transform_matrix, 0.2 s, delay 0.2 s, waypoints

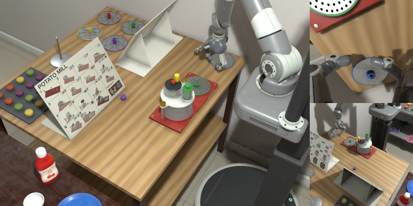R 449 -295 56, 4 -2 -100, 90 -44 4, 40, tips 0 -33 158, 30 122 160, 0 31 160, -30 125 157. Camera -149 1188 1373, 38 -58 -72, -84 -55 0
matrix: 0.444 0.895 0.038 0.449 0.896 -0.444 -0.020 -0.295 -0.002 0.043 -0.999 0.056; gripper: 0.040; thumb: 0.000 -0.033 0.158; index: 0.030 0.122 0.160; middle: 0.000 0.031 0.160; ring: -0.030 0.125 0.157

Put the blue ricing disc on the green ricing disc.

matrix: 0.487 0.872 0.043 0.446 0.873 -0.487 -0.030 -0.381 -0.006 0.052 -0.999 0.046; gripper: 0.041; thumb: 0.000 -0.033 0.157; index: 0.030 0.125 0.157
